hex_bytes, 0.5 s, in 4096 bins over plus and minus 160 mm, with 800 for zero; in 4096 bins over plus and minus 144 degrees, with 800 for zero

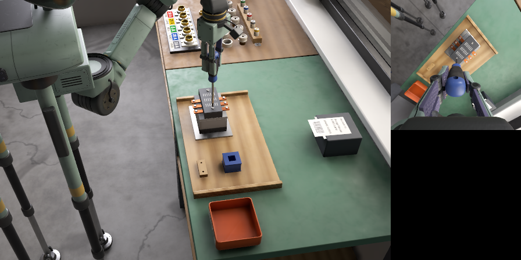R 42 733 1045, 0 100 0, 60 0 80, 31. Base. Camera 1012, -1 69 72, 100 1 0

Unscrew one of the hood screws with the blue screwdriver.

8337FA7FF802802B93D1D800800800
